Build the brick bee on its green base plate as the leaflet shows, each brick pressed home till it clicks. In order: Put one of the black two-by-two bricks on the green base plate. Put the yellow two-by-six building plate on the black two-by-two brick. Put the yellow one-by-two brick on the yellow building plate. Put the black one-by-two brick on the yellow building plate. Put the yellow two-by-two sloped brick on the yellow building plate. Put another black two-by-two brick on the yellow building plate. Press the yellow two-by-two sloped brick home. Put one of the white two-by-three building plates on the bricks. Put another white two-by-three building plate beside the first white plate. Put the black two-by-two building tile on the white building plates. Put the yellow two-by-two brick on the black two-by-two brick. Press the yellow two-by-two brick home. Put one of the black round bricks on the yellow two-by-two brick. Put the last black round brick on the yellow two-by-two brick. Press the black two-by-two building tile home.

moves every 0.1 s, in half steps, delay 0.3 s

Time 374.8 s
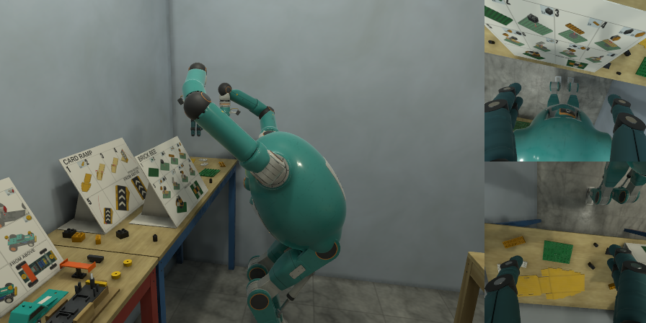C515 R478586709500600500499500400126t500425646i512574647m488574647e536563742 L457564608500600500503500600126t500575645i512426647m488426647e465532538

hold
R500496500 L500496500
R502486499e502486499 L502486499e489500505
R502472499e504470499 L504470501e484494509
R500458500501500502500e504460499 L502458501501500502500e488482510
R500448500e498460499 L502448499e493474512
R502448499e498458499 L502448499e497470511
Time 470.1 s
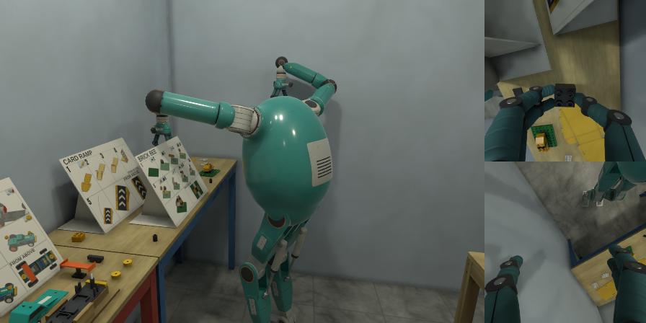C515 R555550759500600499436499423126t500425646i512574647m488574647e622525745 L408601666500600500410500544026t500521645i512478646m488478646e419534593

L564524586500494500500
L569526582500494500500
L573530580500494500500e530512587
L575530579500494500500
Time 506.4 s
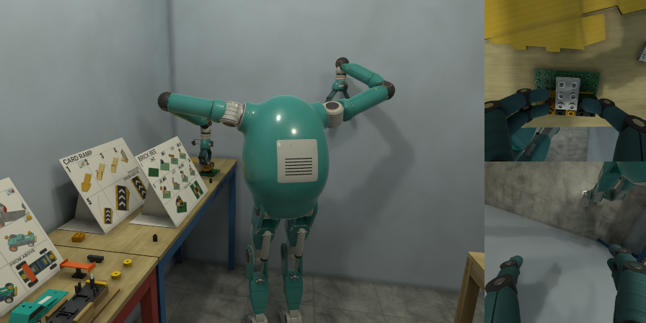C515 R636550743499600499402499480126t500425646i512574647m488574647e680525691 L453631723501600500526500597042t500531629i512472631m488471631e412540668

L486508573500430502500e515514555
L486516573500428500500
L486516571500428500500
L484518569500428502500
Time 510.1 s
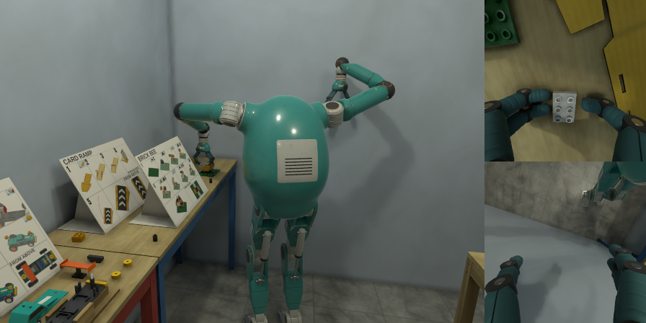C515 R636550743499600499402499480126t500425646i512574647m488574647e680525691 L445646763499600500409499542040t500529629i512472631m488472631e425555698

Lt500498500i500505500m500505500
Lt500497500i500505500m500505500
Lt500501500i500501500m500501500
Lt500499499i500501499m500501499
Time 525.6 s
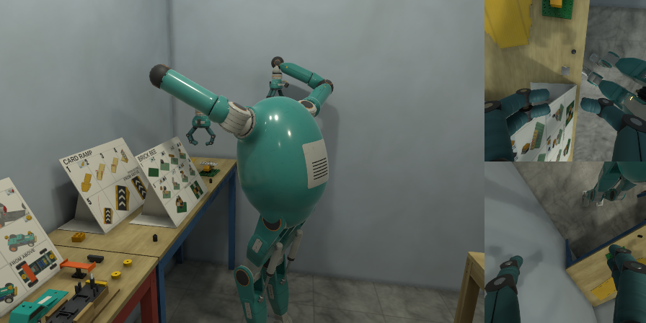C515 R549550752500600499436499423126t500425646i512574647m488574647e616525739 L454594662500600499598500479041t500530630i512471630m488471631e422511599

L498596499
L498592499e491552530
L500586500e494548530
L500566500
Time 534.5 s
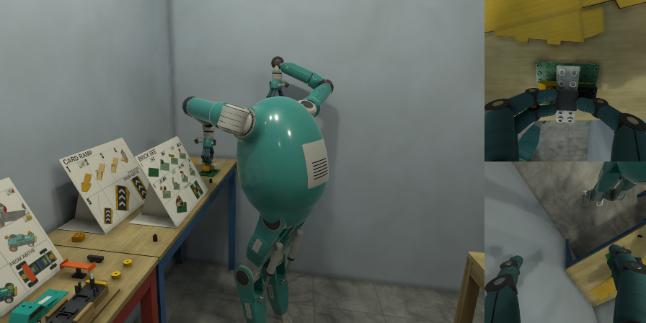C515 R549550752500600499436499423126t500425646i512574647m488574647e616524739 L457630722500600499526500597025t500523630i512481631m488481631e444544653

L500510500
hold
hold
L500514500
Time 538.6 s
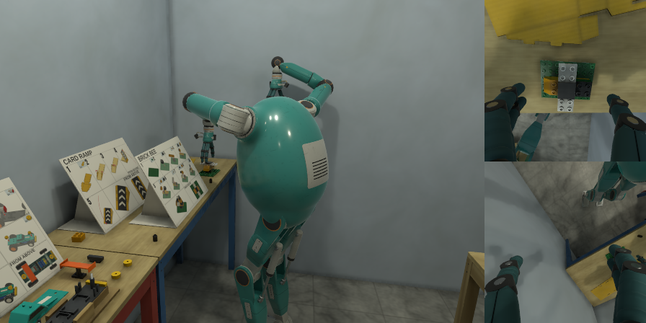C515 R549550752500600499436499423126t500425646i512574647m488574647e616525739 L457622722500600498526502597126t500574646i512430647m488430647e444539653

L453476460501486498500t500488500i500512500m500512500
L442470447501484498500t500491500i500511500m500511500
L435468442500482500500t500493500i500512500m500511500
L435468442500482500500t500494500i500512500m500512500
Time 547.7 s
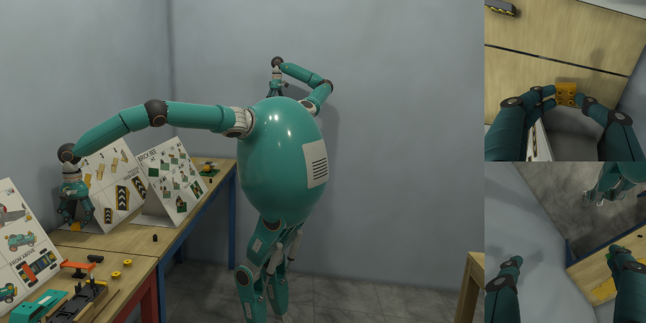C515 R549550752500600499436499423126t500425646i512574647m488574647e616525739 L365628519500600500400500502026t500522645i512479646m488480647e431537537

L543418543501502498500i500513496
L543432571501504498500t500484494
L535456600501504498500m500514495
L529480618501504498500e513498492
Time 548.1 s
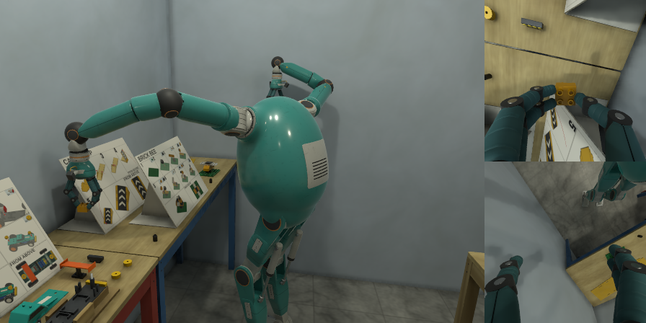C515 R549550752500600499436499423126t500425646i512574647m488574647e616524739 L373609520500600500400500503026t500522645i512479646m488480647e445528527

L526496630501504498500e496504502
L524498634501504498500e483504510
L525502632501504498500
L522498633503504500500
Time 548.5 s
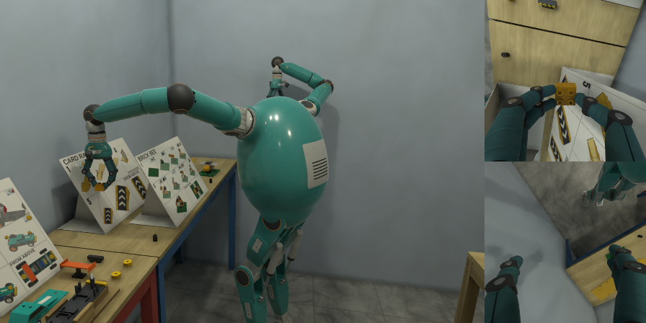C515 R549550752500600499436499423126t500425646i512574647m488574647e616524739 L382599543500600500400500507026t500522645i512479646m488480646e453526523

L523502631501504498500
L525502632500504500500
L523500634500506500500
L523500634
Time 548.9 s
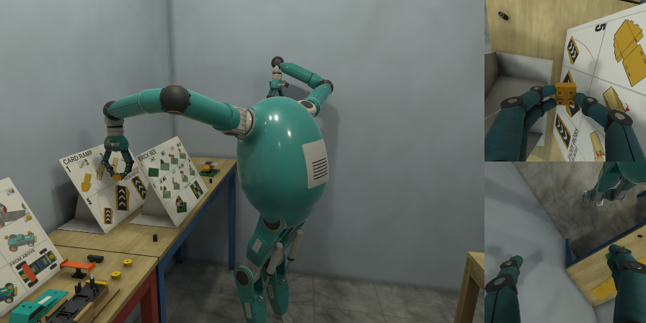C515 R549550752500600499436499423126t500425646i512574647m488574647e616525739 L386599568500600500400500509026t500522645i512479646m488480646e448526526

L525500632501504498500
L523500631503504500500e439510572
L523500631502506501500e439506584
L523500631e445504593
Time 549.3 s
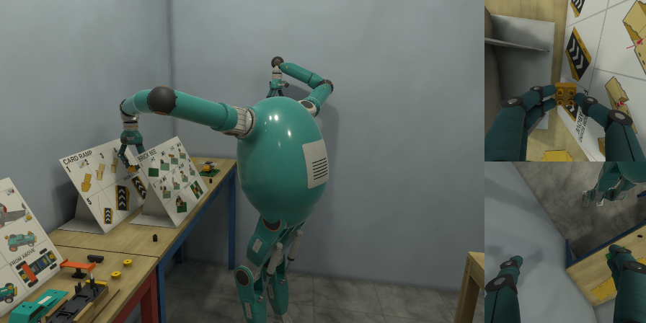C515 R549550752500600499436499423126t500425646i512574647m488574647e616525739 L392599596500600499401500513026t500522645i512479646m488480646e435528536

L525502632500504500500e448508605
L523500634501504498500e456510608
L525498632503504500500e465508612
L526502630500504500500e473510618
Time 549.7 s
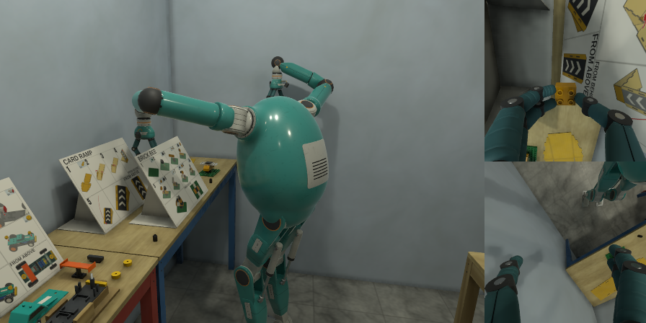C515 R549550752500600499436499423126t500425646i512574647m488574647e616524739 L397599624500600500401500516026t500522645i512479646m488480646e422530554

L531502629502504501500e485508619
L538504627502506501500
L548510624
L555518619500504500500
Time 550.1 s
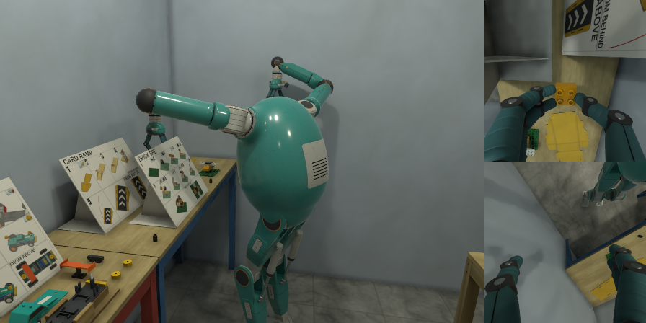C515 R549550752500600499436499423126t500425646i512574647m488574647e616525739 L403599652501600499402501519026t500522645i512479646m488480646e414532579

L566520615502504501500
L573522608502506501500
L583528602
L587530595502504501500
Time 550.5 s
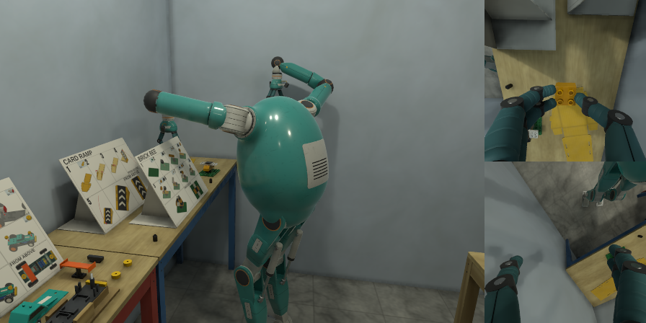C515 R549550752500600499436499423126t500425646i512574647m488574647e616524739 L413601679501600499402501522026t500522645i512479646m488480646e415535605

L588532594502504501500
L588532594502504501500
L591532593500504500500
L589532592501504498500
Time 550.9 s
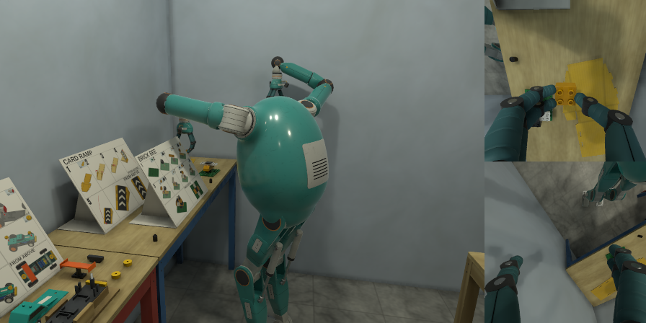C515 R549550752500600499436499423126t500425646i512574647m488574647e616524739 L430607701500600500403500525026t500522645i512479646m488480646e422539627

L577538581503504500500
L562542565502504501500
L539538542
L521528522
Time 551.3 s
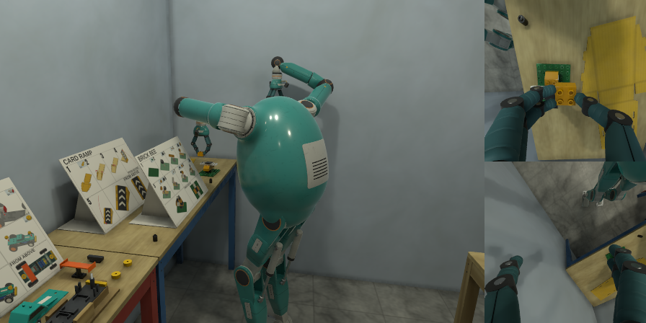C515 R549550752500600499436499423126t500425646i512574647m488574647e616524739 L450614721501600499404501528026t500522645i512479646m488480646e438545648

L508516510
L502508504
hold
hold
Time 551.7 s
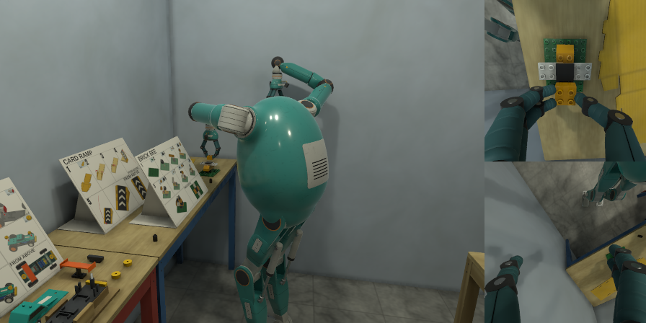C515 R549550752500600499436499423126t500425646i512574647m488574647e616524739 L459621731500600499405501530026t500522645i512479646m488480646e450551657

L500500500
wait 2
L500508500501500498500
L498514499501498496500
L498514496
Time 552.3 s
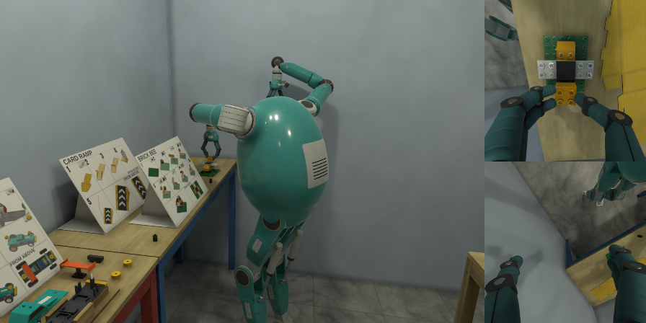C515 R549550752500600499436499423126t500425646i512574647m488574647e616524739 L460622731500600500405500530026t500522645i512479646m488480646e451552658

L498508496500500500500
L500504497
L501502498
L500504500
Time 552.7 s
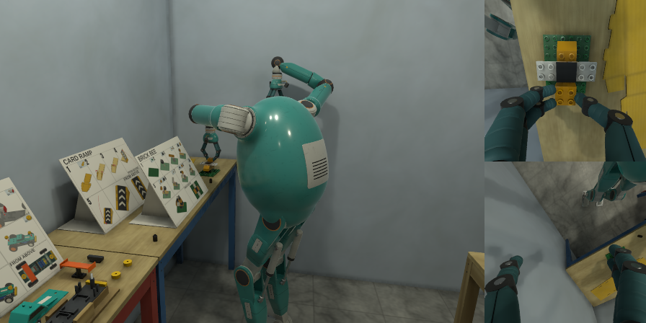C515 R549550752500600499436499423126t500425646i512574647m488574647e616524739 L459625731502600500404502529026t500522645i512479646m488480646e450553657

hold
L500504500
L500506500
hold
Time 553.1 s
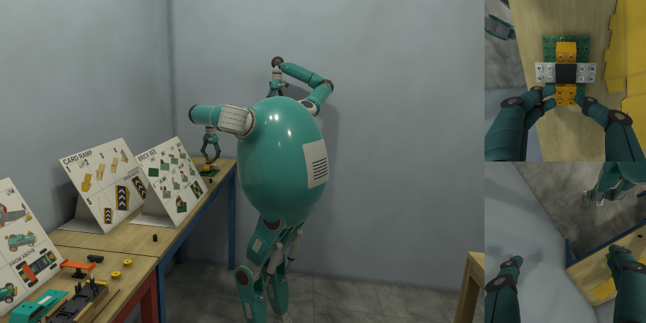C515 R549550752500600499436499423126t500425646i512574647m488574647e616524739 L459626731502600500404502529026t500522645i512479646m488480646e450554657

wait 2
L500502500t500492498i500507499m500508498
L500500500t500499500i500501500m500500501
Lt500501500i500498500m500498500
Lt500503500i500497500m500497500
Lt500503499i500496499m500496499
Lt500503500i500497500
Lm500497500
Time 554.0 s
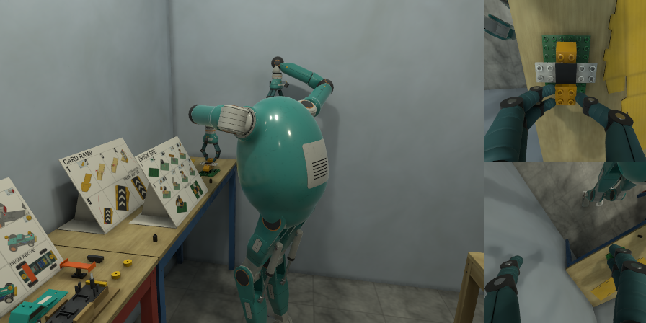C515 R549550752500600499436499423126t500425646i512574647m488574647e616524739 L459626731502600500404502529030t500524646i512477647m488478647e450554657

L500498500
L500496500i500499500m500498500
L500490500500502500500t500501500
L500482497502514501500
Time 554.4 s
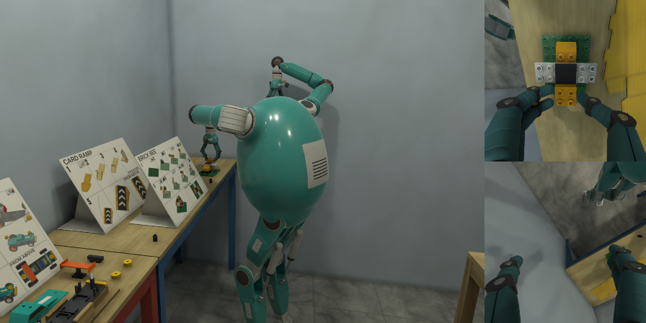C515 R549550752500600499436499423126t500425646i512574647m488574647e616524739 L459626731502600500404502529036t500527645i512474647m488475646e450554657

L499476494502530504500t500496500i500504500m500504500
L499484492504556508500i500505500
L498494489505580511500t500495500m500505500
L498500486506590512500t500497499
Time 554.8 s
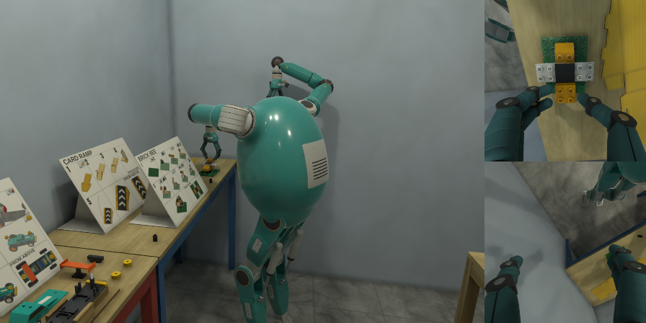C515 R549550752500600499436499423126t500425646i512574647m488574647e616524739 L459623730501600501407501536038t500528645i512473647m488473646e449553657

L498500486510592510500t500491497i500507498m500507498
L496502485513592506500t500497500i500502500m500502500
L496502485512592504500t500501501i500499500m500500501
L496502485512592504500i500497501
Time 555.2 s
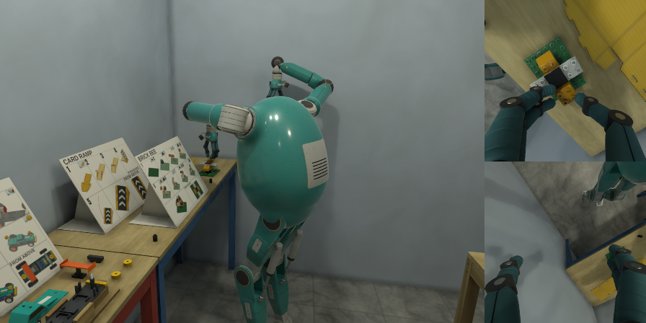C515 R549550752500600499436499423126t500425646i512574647m488574647e616524739 L459621728495600507442491581027t500523645i512478647m488478646e444549653

L496504488513586502500
L497512490508558499500
L498518496504528498500
L500518500
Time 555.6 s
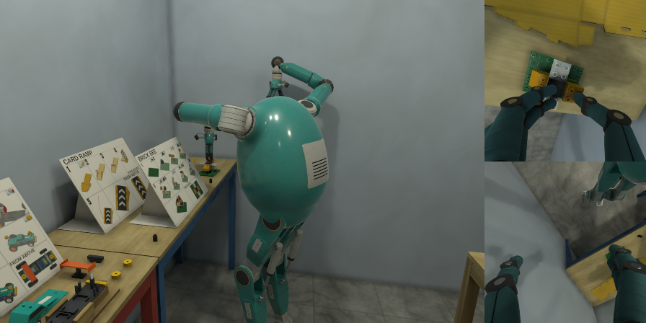C515 R549550752500600499436499423126t500425646i512574647m488574647e616524739 L458622725501598519506481598026t500522645i512479646m488479647e435550645

L500512500500502500500
L500514500496500502500t500501500m500499500
L502516501490500503500m500499500
L500520503489500502500m500498500
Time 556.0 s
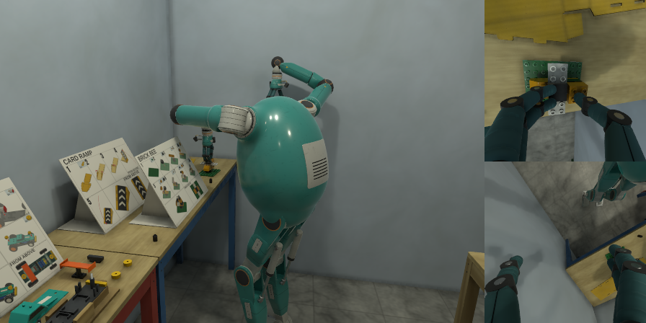C515 R549550752500600499436499423126t500425646i512574647m488574647e616524739 L458624725506597522525477594026t500522645i512479647m488479647e432552642

L502522501489500502500t500501501
L500526500488498504500
L500528500488498504500t500502501m500497501
hold
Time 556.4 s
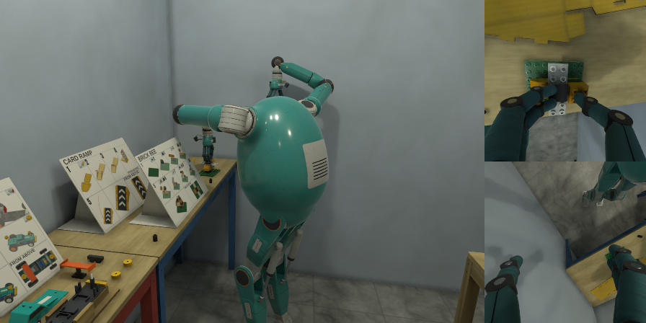C515 R549550752500600499436499423126t500425646i512574647m488574647e616524739 L458625725505598517526482595025t500522645i512479646m488480646e434553644

Lt500503502i500497502m500496502
L498528496503500500500
L498526496510500497500m500495502
L498522496i500496503m500494503e486504488
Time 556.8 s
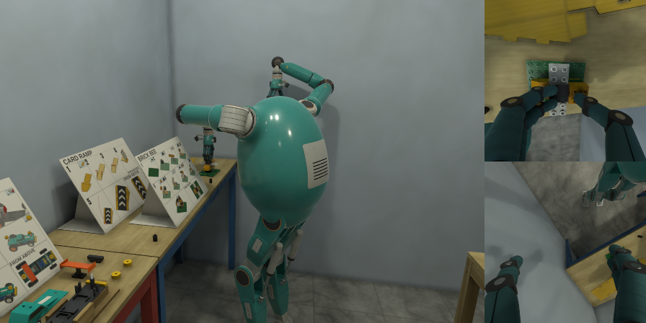C515 R549550752500600499436499423126t500425646i512574647m488574647e616524739 L458625725503599513526487596024t500522644i512480645m488481645e437553647

L500516500i500494503m500493503
L500512500m500492504
L500506500i500493503m500492503
L500504500i500493503m500491503
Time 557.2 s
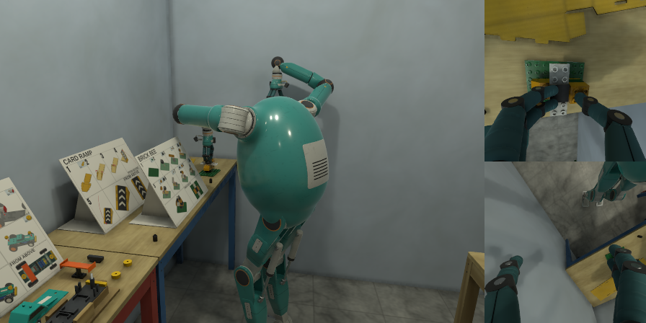C515 R549550752500600499436499423126t500425646i512574647m488574647e616524739 L458625724505598517526482595024t500523646i512481645m488482645e434552644

L500498500
L500490500490498503500t500503501i500494502
L500482503479498505500
L502476504477500506500t500500499i500501499m500501499
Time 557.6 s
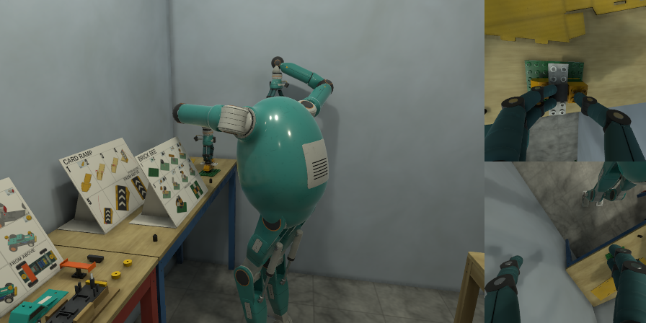C515 R549550752500600499436499423126t500425646i512574647m488574647e616525739 L458624725505598517526483595026t500522646i512479647m488479647e434551645

L502480501479500505500t500499499i500504498m500505498
L500488500488500504500
Lm500504499
Lt500499500
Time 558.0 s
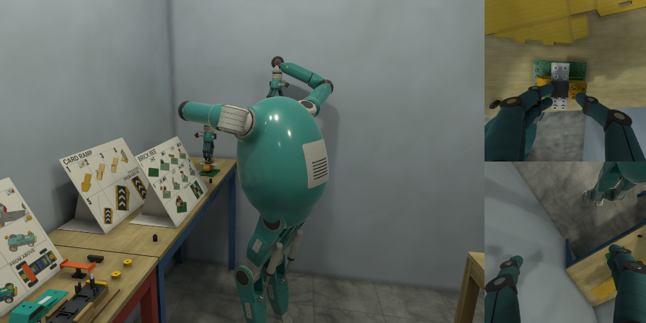C515 R549550752500600499436499423126t500425646i512574647m488574647e616525739 L458620725501600504526496597033t500524646i512475648m488474648e439549650

hold
hold
L503504485500494500500
L506510467500486500500
L507516444500476500500
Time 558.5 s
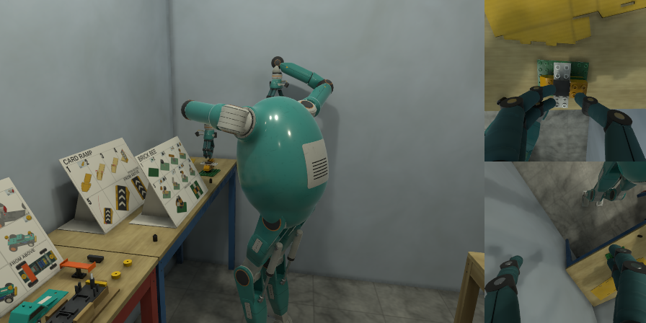C515 R549550752500600499436499423126t500425646i512574647m488574647e616524739 L458619725500600500526500597028t500523646i512478647m488478647e443548652

L511520425500470500500
L513522412500464500500
L513524404500462497500
L514526403500460497500
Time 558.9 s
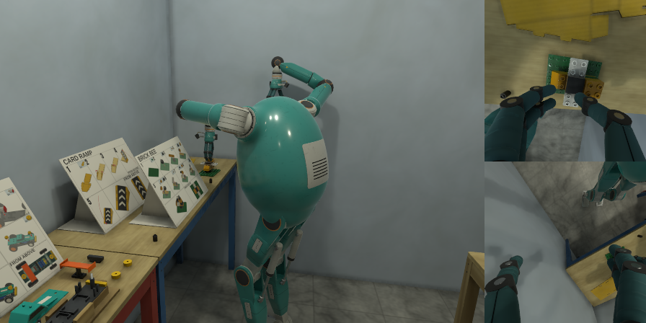C515 R549550752500600499436499423126t500425646i512574647m488574647e616524739 L459621716500600500513500599027t500523646i512478647m488478647e437547648

L516524404498460499500
L514522410498464499500
L513520422500468500500
L510516441500476500500
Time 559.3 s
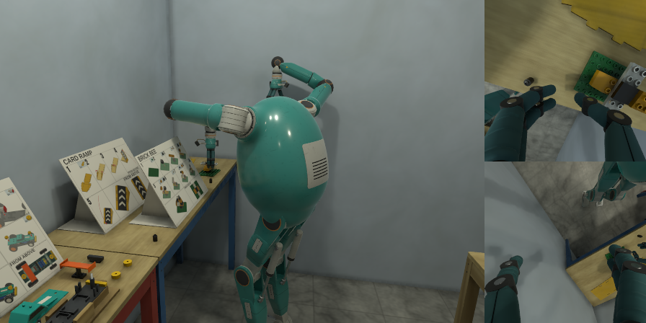C515 R549550752500600499436499423126t500425646i512574647m488574647e616524739 L462626696500600501485499599027t500523646i512478647m488478647e426546635

L506510463498484499500
L503504482
hold
hold
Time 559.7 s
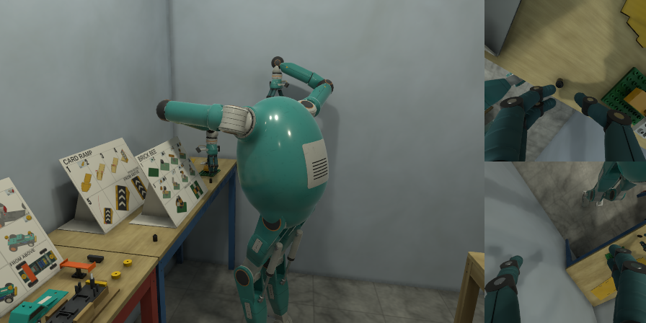C515 R549550752500600499436499423126t500425646i512574647m488574647e616524739 L464630681500600501465499594027t500523646i512478647m488478647e421546625

hold
hold
L501514498
L501526498
L501534498500498500500
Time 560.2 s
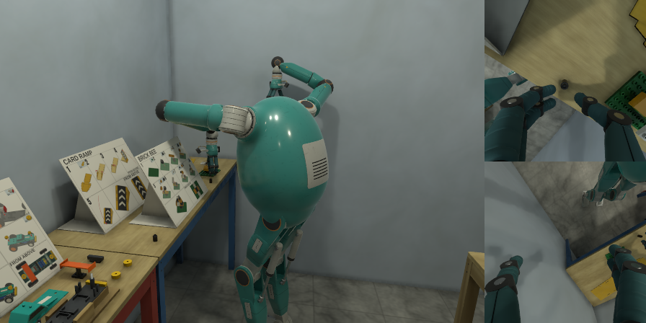C515 R549550752500600499436499423126t500425646i512574647m488574647e616524739 L465630679500600500463500593027t500523646i512478647m488478647e420546624

L501534498
L500530497e503512507
L500520500
L499512502
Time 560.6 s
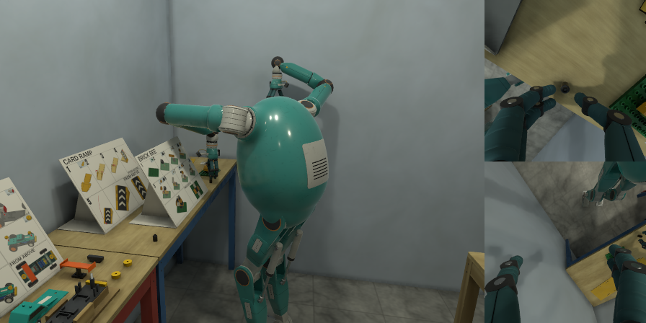C515 R549550752500600499436499423126t500425646i512574647m488574647e616524739 L465636679500600500462500593027t500523646i512478647m488478647e420549625

L500508500
hold
hold
Lt500495500i500504500m500504500
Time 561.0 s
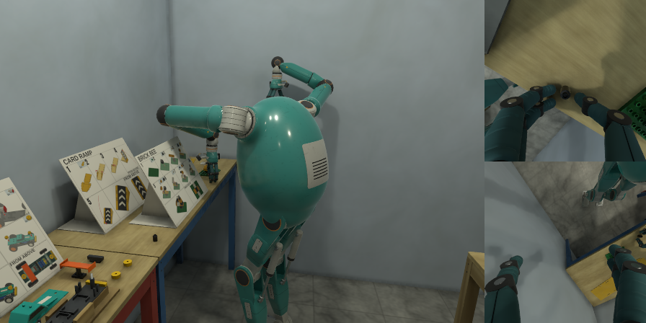C515 R549550752500600499436499423126t500425646i512574647m488574647e616525739 L465640679500600500462500593027t500523646i512478647m488478647e420551626

Li500510500m500505500
Lt500494500i500505500m500505500
Lt500494500i500505500m500505500
Lt500495500i500504500m500505500
Lt500499500i500502500m500501500
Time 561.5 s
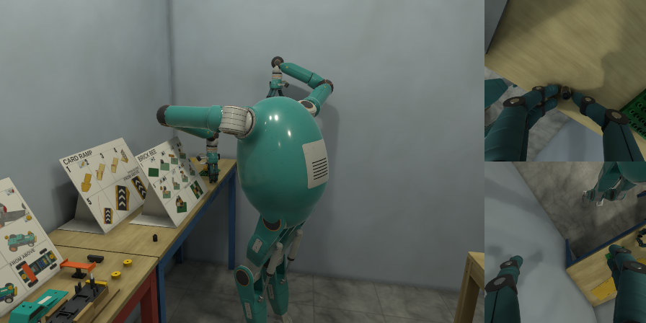C515 R549550752500600499436499423126t500425646i512574647m488574647e616525739 L465640679500600500462500593019t500519646i512483647m488482647e420552626

Lt500494497i500506498m500505498
Lt500489495i500509496m500508497
Lt500487495i500510496m500509497
L500496500t500489496i500511496
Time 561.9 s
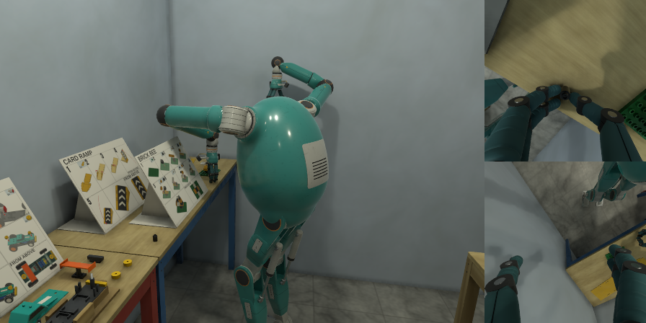C515 R549550752500600499436499423126t500425646i512574647m488574647e616525739 L465640679500600500462500593011t500514646i512486647m488486646e420552626

L500490500t500491497i500512496
L500480500t500494497i500511496
L500470500t500496498i500510496m500499500
L500466500t500497499i500509497m500497501
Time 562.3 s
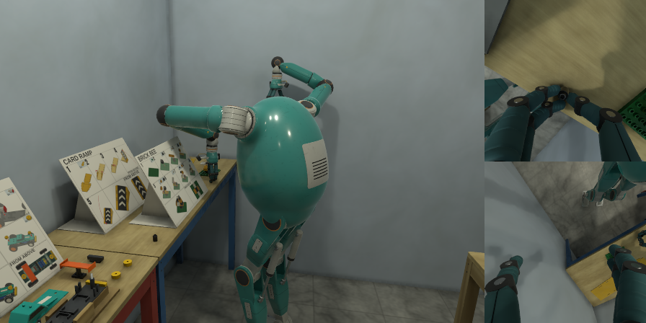C515 R549550752500600499436499423126t500425646i512574647m488574647e616525739 L465639679500600500462500593003t500510644i512485647m488494644e420552625

L500468500t500498499i500508497m500496501
L500480500
L500492500i500509497m500498501
hold
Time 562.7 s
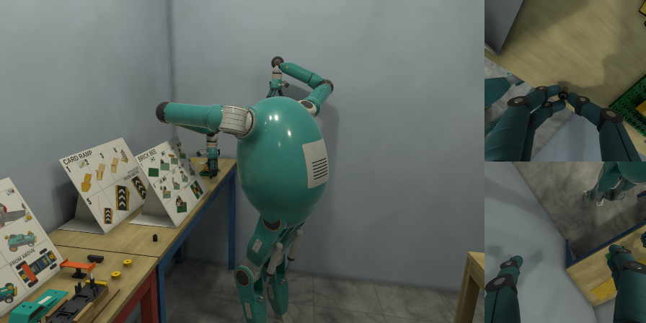C515 R549550752500600499436499423126t500425646i512574647m488574647e616525739 L465633679500600500462500593005t500511645i512485647m488493644e420548625

Lt500494498i500510497m500501500
L500500503i500509497
L499496516499502502500
L496490534497504500500
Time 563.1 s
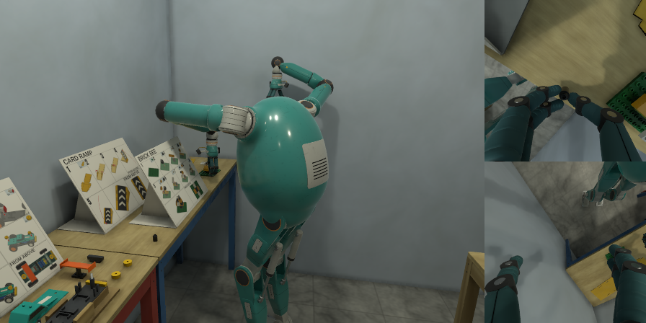C515 R549550752500600499436499423126t500425646i512574647m488574647e616525739 L465631679500600500462500593007t500512645i512486647m488491645e420547624

L493484559497508500500t500495498i500508497
L492480577497510500500t500496498m500499500
L492474592496512502500t500497499i500507498
L491472596496512502500
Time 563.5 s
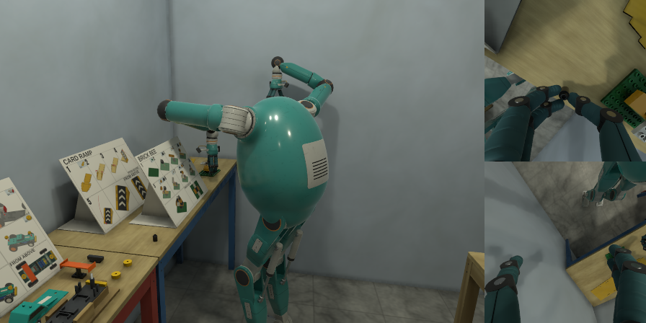C515 R549550752500600499436499423126t500425646i512574647m488574647e616525739 L464630684500600499464501593006t500512645i512486647m488492645e421546627

L492472599498512503500i500508497
L490472598498512503500
L489472600498512503500
L490474598498512503500
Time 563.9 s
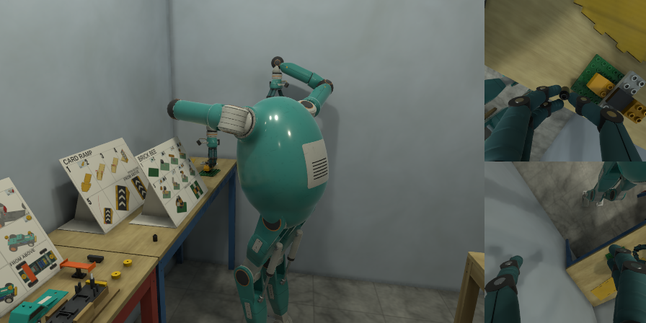C515 R549550752500600499436499423126t500425646i512574647m488574647e616525739 L462625703499600496473504596007t500512645i512486647m488491645e429546639

L492480585499510502500
L491486572499508502500
L492494553500506503500
L497510529500504503500
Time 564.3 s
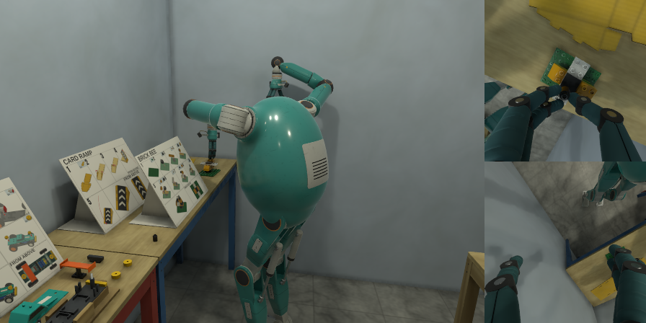C515 R549550752500600499436499423126t500425646i512574647m488574647e616525739 L461619724497600493481506598007t500513645i512487647m488491645e445548654

L496518512
L497514505
L498506503
hold
